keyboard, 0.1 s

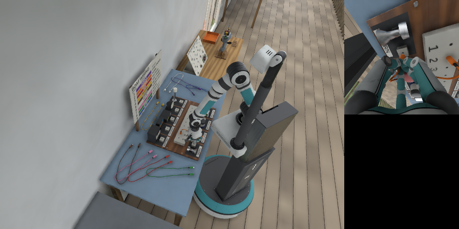R 223 1308 890, 12 99 3, 6 -4 100, 0, tips 0 -7 144, 5 -1 143, 2 7 144, -8 7 146, -8 -6 146. Base. Camera 2196, 3 76 65, 100 -4 0

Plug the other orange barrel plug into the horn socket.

> f2 w1 z19
